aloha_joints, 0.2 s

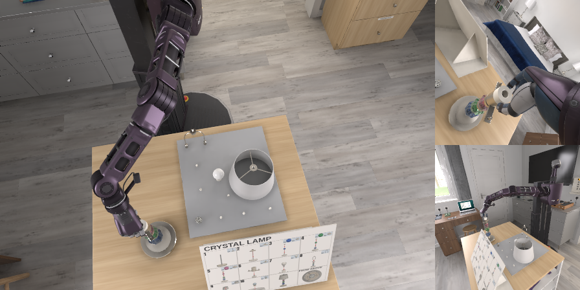R joints 148 77 72 48 -86 -60 -83, 42 -774 280, 0 0 -100, 58 -81 0, 17, tips 12 18 104, 13 58 105, 6 36 62, -8 33 55, -18 33 50. Torso joints 724. Base. Camera 324 -924 1248, -8 42 -91, 99 12 -3
[2.582, 1.346, 1.251, 0.832, -1.507, -1.055, -1.455, 0.21, 0.012, 0.018, 0.104, 0.013, 0.058, 0.105, 0.006, 0.036, 0.062, -0.008, 0.033, 0.055, -0.018, 0.033, 0.050, 0.724, 0.000, 0.000, 0.000]

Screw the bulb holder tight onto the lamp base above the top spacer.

[2.452, 1.181, 1.475, 1.094, -1.597, -0.709, -1.132, 0.02, 0.013, 0.025, 0.103, 0.014, 0.052, 0.104, 0.006, 0.036, 0.059, -0.008, 0.033, 0.052, -0.017, 0.033, 0.048, 0.724, 0.000, 0.000, 0.000]
